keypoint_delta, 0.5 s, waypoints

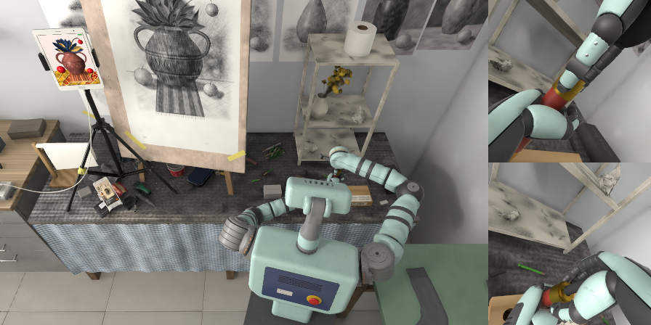R 433 1183 1000, -5 100 0, 67 3 74, 29, tips 13 18 105, 20 60 106, 5 60 106. L 481 1240 996, 100 9 -1, 0 -4 -100, 0, tips 29 -55 86, 17 -34 55, 4 -33 54. Base. Camera 1382, 0 75 66, 100 0 0

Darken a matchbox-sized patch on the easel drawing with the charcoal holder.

R502501501544502493455498506t500500500i500500500m501499500 L500500500501500500501500500t500499499i501492493m500492494 B500500500
